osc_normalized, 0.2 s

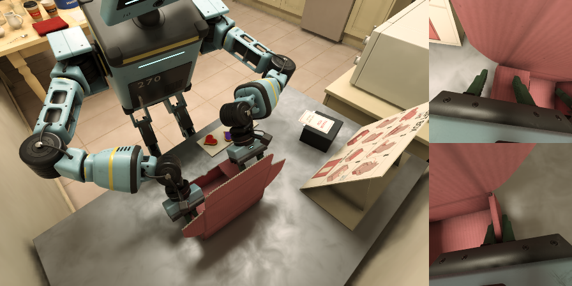R 638 -153 826, 55 3 -84, 7 -100 1, 9. L 625 73 900, 56 1 -83, 5 -100 2, 55. Base. Camera 912 -232 1555, -55 32 -77, 53 85 -3

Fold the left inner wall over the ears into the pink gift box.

[0.000, 0.000, 0.000, 0.000, 0.000, 0.000, 0.87, -0.002, -0.017, -0.087, 0.030, -0.003, 0.015, -0.01, 0.000, 0.000, 0.000]
